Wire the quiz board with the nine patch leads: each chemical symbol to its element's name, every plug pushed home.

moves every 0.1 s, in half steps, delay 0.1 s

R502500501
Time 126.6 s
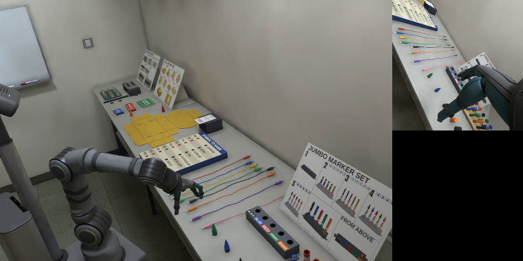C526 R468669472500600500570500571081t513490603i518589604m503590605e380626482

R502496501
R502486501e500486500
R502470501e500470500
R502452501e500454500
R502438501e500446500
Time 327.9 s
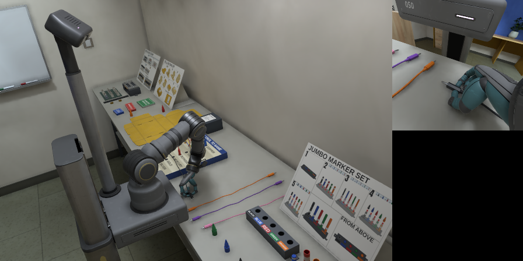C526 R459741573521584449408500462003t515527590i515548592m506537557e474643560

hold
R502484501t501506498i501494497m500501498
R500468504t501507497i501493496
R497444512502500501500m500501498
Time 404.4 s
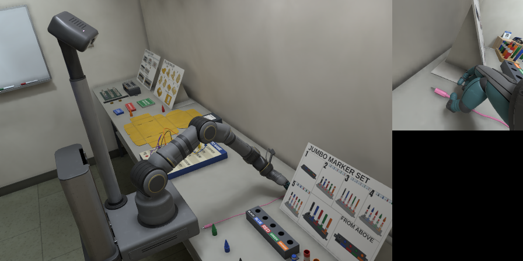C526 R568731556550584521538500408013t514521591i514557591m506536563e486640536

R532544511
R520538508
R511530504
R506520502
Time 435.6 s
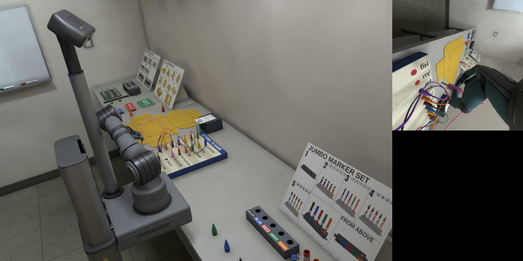C526 R399704661573561532459500591002t515528590i516547592m506538552e395625561

R504584500501498496500
R504566500
R505546498
hold
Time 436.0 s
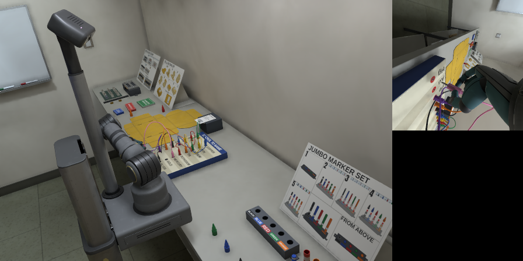C526 R400717661574559533459500591002t515528590i516547592m506538552e391635564

hold
R503502499
hold
hold
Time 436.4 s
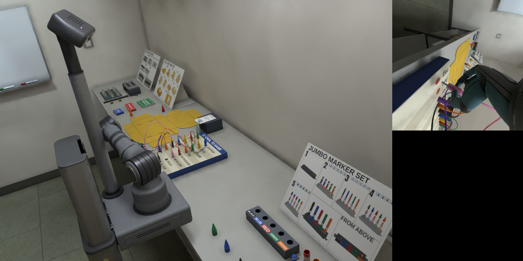C526 R400719661574559534458500591002t515528590i516547592m506538552e391638564

hold
hold
hold
hold
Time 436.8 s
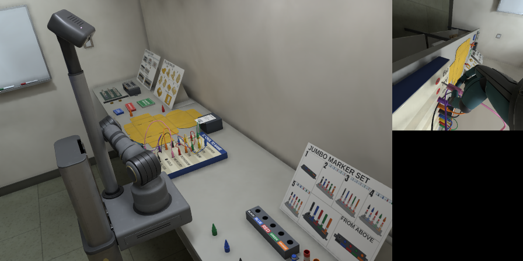C526 R400719661574559534458500591002t515528590i516547592m506538552e391638564

R504498500
hold
hold
hold
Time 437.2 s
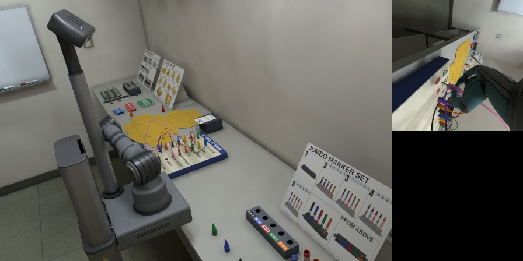C526 R400719661574559534458500591002t515528590i516547592m506538552e391638564

R504504501
R506510502
R507514505
R508514507
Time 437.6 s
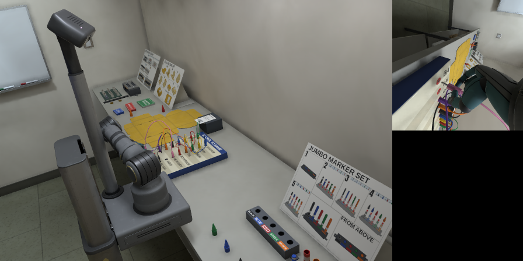C526 R400720661574559534458500591002t515528590i516547592m506538552e391638565

R508512507
R507510505
R504508501
R502506501
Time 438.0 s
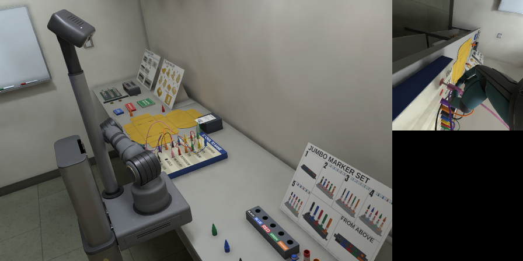C526 R401723663574559533459500591002t515528590i516547592m506538552e391640566

hold
R503502499
hold
hold
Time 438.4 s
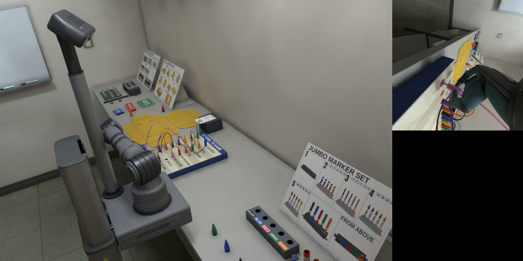C526 R401723663574559534458500591002t515528590i516547592m506538552e391641566

hold
hold
R498500495499500504500t504515492
R493502491497500507500t504517491i503484488
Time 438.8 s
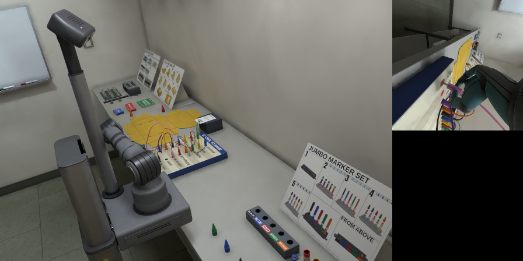C526 R401723663574559534458500591002t515528590i516547592m506538552e391641566

R493508491496500511500
R495514491496500511500
R500518494496500509500
R502520494
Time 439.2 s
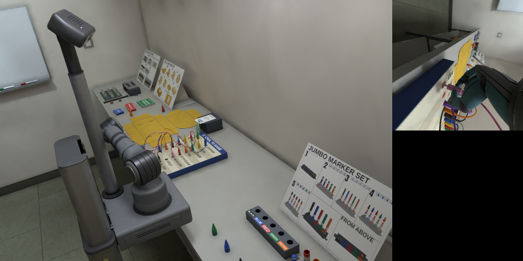C526 R400724662571563532459500591003t515528590i516547592m506538552e392640566

R503516497499508502500
R501516496499518502500
R501516498497526501500
R501516498497530501500
